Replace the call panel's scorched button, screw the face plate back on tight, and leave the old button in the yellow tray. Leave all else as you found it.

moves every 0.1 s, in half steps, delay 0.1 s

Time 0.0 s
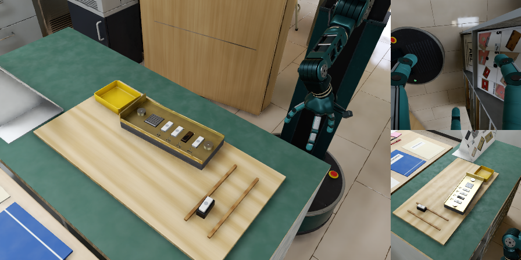C544 R604699454493599487404490474148t500416653i573542653m427542653e627617507

hold
R494498501502504501500t500506500i495497500m505497500
R487494501502510501500t500512500i490494500m510494500
R473488504504522505500t500511500i490494500m510494500
R461484508506534506500t500509500i491495500m509495500
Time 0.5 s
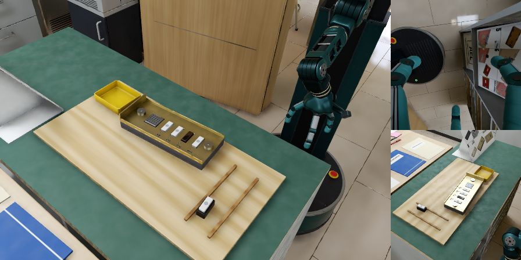C544 R601698454491599489402489481130t500427653i563537653m437537653e627617507

R449478511508546510500t500506500i491495500m509495500
R441472513508556510500t500505500i491495500m509495500
R437468515508562510500t500505500i491495500m509495500
R437466518506564509500t500507500i491495500m509495500
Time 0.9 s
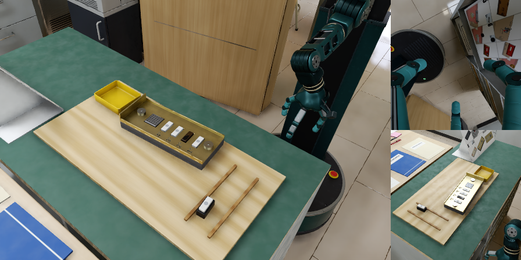C544 R589693457483598500403483518109t500434653i553531653m447531653e627617507

R440464518503564509500t500508500i490494500m510494500
R444464515500564507500t500508500i490494500m510494500
R445464514497564508500t500508500i490494500m510494500
R444462511496564507500t500508500i490494500m510494500
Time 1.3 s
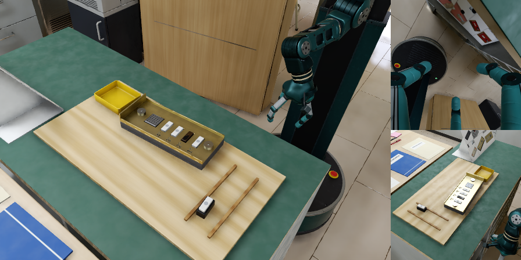C544 R577685461480598509422478559084t500444653i541524653m459524653e627617507

R447462508491562506500t500508500i489494500m511494500
R445460504487562506500t500509500i489494500m511494500
R445460499483562508500t500512500i489493500m511493500
R443456495478560507500t500512500i489493500m511493500
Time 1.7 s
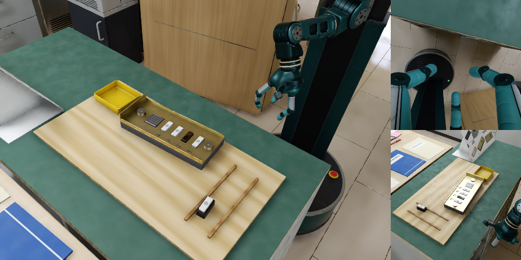C544 R566677462481598510456483588057t500456653i529516653m471516653e626617506

R439454490474558509500t500513499i488493499m512493499
R435450485470556509500t500513499i488493499m512493499
R432446479466552511500t500513500i495497500m505497500
R427442475464550514500t500512500i496497500m504497500
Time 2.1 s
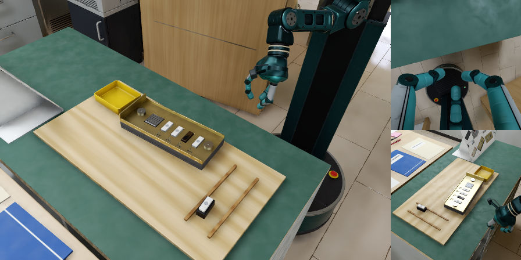C544 R553667459477597498495501600026t500472652i516509653m484509653e625617506

R423436475459546518500t500512500i497498500m503498500
R423430475457542522500t500505498i492495497m508495497
R426430477459536521500t500518490i474485483m526485483
R437436479465530520500t500503500i500500501m500500501
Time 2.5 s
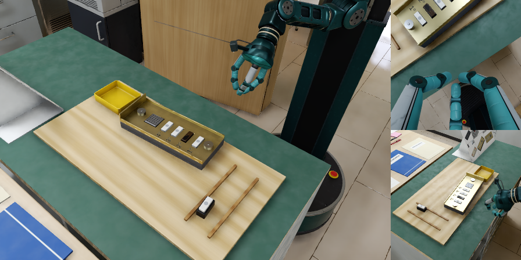C544 R537653453462590480523531592002t500486649i506504649m494504649e623617506

R451448484472522517500t500510496i489493492m511493492
R466464489481514514500t500521487i472484474m528484474
R482480495490508508500t500496503i504502502m496502502
R494492498i507504504m493504504
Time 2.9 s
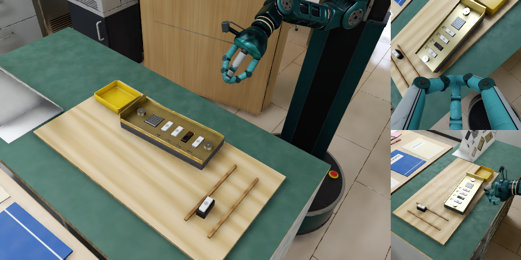C544 R529644451451582472530546583000t500492648i506503649m494503649e623617505

R500498500499500502500
hold
hold
hold
B504500498
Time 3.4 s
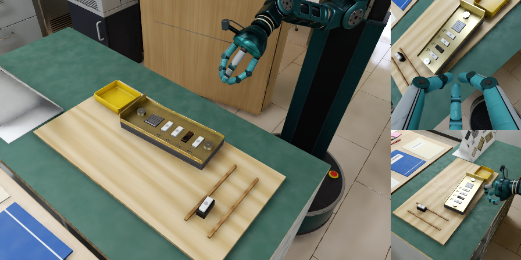C544 R529644451450582471530547583011t500486652i512507652m488507652e623617505

B516500493
B531500486
B546499479
R491506489 B555499473
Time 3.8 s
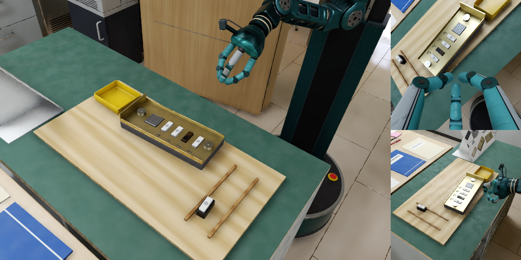C544 R524643447449582472532548582012t500486652i512507652m488507652e617617497

B561498472
B560498473
B555499475
B544499481
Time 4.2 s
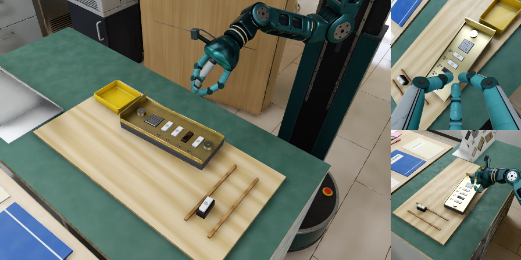C544 R503645435448582477538547580012t500486652i512507652m488507652e601617478

B530499486
B514500494
R507496504
hold
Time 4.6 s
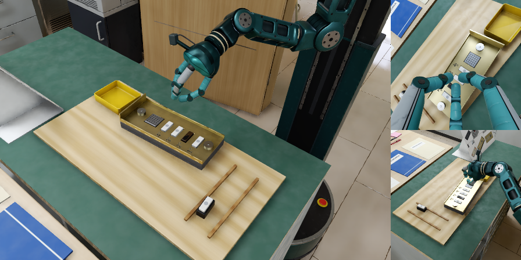C544 R494645430447582479541546578012t500486652i512507652m488507652e596617472

hold
hold
hold
R500506493502498497500t500502500i499499500m501499500
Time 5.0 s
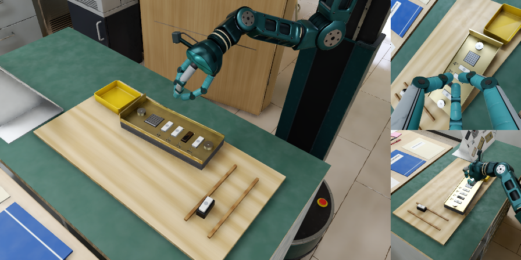C544 R496644431447582478541547578012t500486652i512507652m488507652e596617472

R508508491504496493500t500504498i495497497m505497497
R518514483508494488500t500518490i478487485m522487485
R524522478511490481500t500504498i495497497m505497497
R529530467514488476500t500515491i480489486m519489486
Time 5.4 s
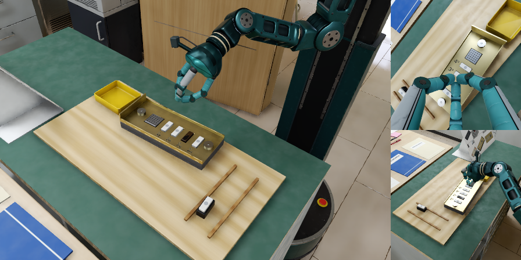C544 R498647428453586480541541581000t500492649i506503649m494503649e594617471

R531536461517486471500t500528479i467481466m533481466
R535540456518484469500t500533472i462478455m538478455
R533538457518484469500t500495504i504503504m496503504
R537538460517484471500t500505498i491495495m509495495
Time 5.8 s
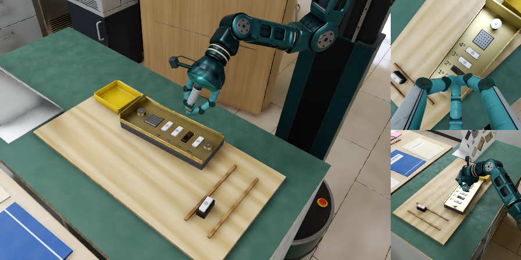C544 R505654420473595487538523589000t500494649i505503648m495503648e587616467

R536536461516484470500t500519487i475485479m525485479
R533532465515486471500t500497501i503502502m497502502
R527528467513488477500
R518520476508492484500
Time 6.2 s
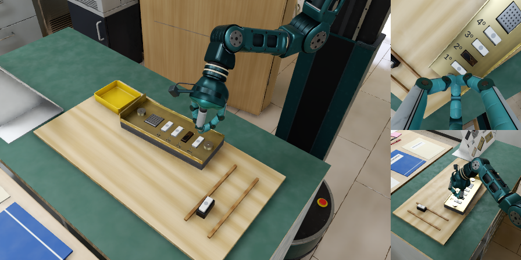C544 R513662413493600497532505595000t500491651i507504651m493504651e579613462

R512512486505494489500t500499501
R506506494
hold
hold
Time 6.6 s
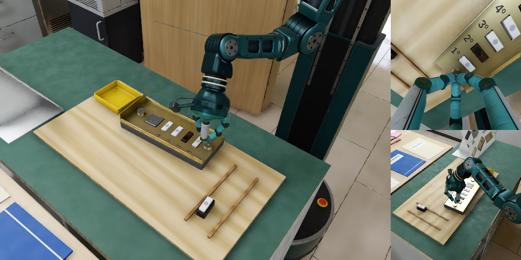C544 R515664410500600500528500596005t500489652i509505652m491505652e577613460

hold
R503522502500546500500
R507540504500576500500
R507540504500524500500
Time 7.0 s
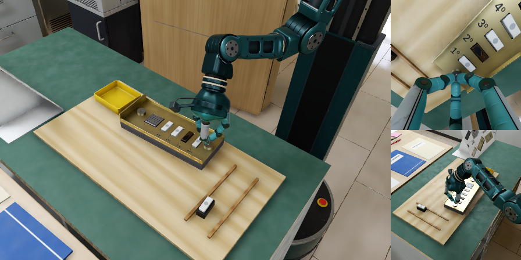C544 R515667411501600500546499589005t500489652i509505652m491505652e581614461

R503526502501444503500
R502526504503396499500
R502524504502378497500t500498502
R501524503502372497500t500497502i502501502m498501502
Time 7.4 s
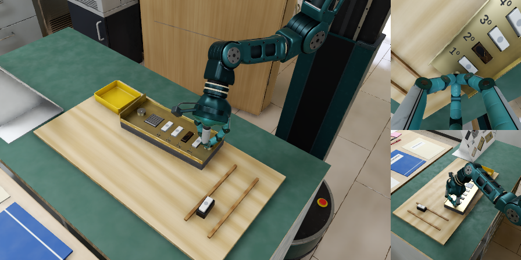C544 R516669411498600500511500599002t500491651i508505651m492505651e574611459

R502524504501374498500i503502502m497502502
R502508504501442498500t500495503m497502503
R501488506502538497500i504502503
R502478504502604497500t500495503i504502503m496502503
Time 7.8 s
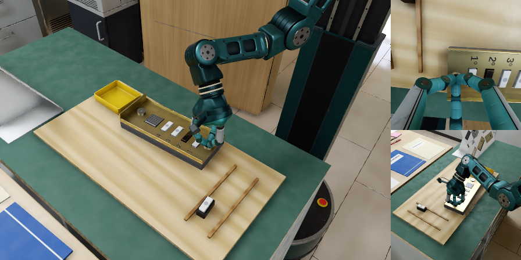C544 R516669411499600500455500589003t500490652i509505652m491505652e569609457

R504474501500624500500t500498501i501501501m498501501
R504494501499622502500t500501499i499499499m501500499
R503520499499618502500t500502499
R499534497t500502499
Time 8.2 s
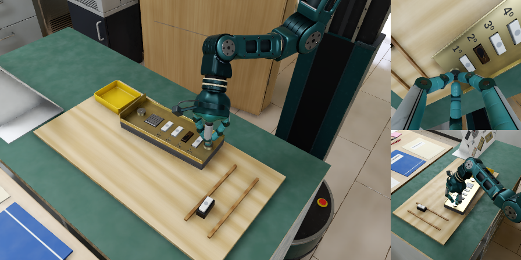C544 R516666412500600501537499593008t500487653i511506653m489506653e580613461

R498532496499484502500
R499526502502416501500
R501526503503384499500t500498501
R502526504502374497500
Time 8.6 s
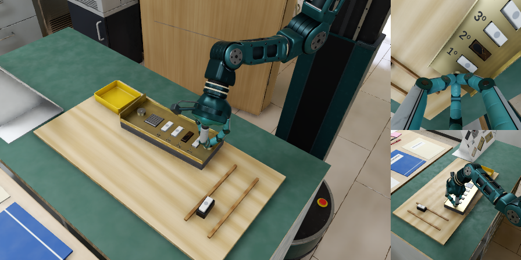C544 R516669411499600500522500598002t500491651i508505651m492505651e576612460

R502526504502370497500t500497502i503502502m498501502
R502518504501398498500t500496502
R499500504501488498500i504502502m497502502
R499482504502574497500
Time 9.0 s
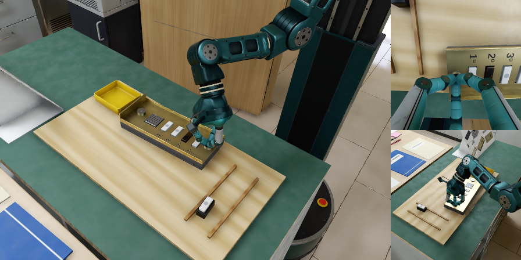C544 R516669411498600499450500587002t500491651i508505651m492505651e567608456

R501474503501618498500t500496502m497502502
R504480501500624500500t500500501i500500501m500500501
R507508500499622502500t500501500i499499500m501499500
R504530498499604502500t500502499
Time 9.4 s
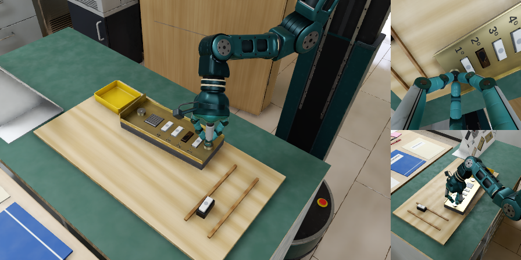C544 R516665411500600501527499596009t500487654i511506654m489506654e579613461

R499536497499526502500
R498528499500444500500
R501526503501394498500
R501526503501378498500i502501501m498501501
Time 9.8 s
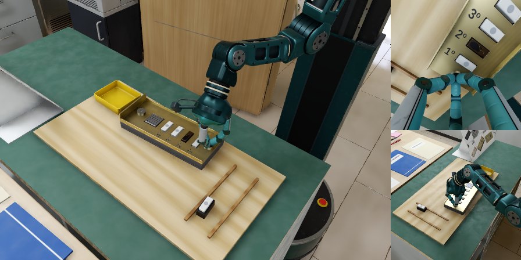C544 R516669411499600500532500595002t500490652i508505652m492505652e577612460

R501526503501372498500
R501524503502372497500i503502502
R502510504502440497500t500497502i504502502m497502502
R501490506502536497500m496502502
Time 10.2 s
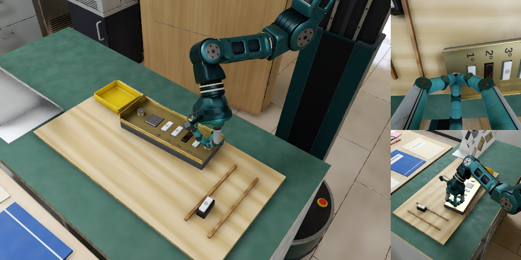C544 R516669411499600499450500587002t500490651i507504651m492505651e566608456

R501478506501604498500i505503502m496502502
R504472501500624500500i502501501m499501501
R507492500500624500500t500501500i499500500m501500500
R506522499499618502500
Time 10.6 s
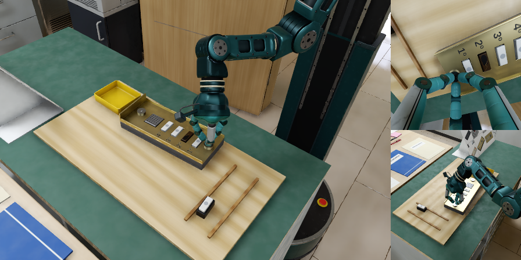C544 R516665411500600501517499599009t500488653i512507653m489507653e578613460

R499536497
R498532496499482502500
R499526502500414500500t500499500
R501526503501384498500
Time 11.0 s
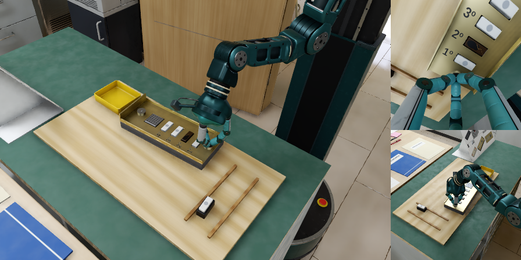C544 R516669411499600500540501591003t500491652i508505652m491505652e578613460

R502526504504374498500t500497501
R501526503504370498500
R503518502502398497500t500497502i503502502
R502500504501488496500t500496502i504502502m497502502
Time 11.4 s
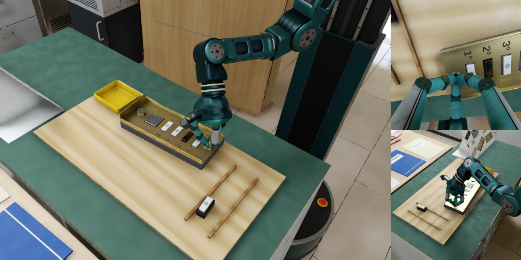C544 R516669411498600500458499591002t500491651i507504651m492505651e566608456

R502482504501574496500t500496503m497502503
R502474504501618498500i504502502
R504480501500624500500t500500501i501500500m500500501
R506508499499622502500t500502499i499499500m501499499
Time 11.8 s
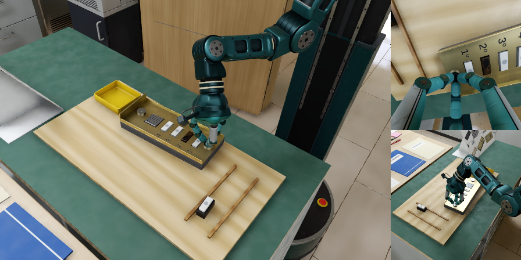C544 R515666412500600501506499600009t500487654i511506653m489506654e576612460

R502530497499604502500
R499536497499526502500
R498528499500444500500
R501526503501394498500i501501500
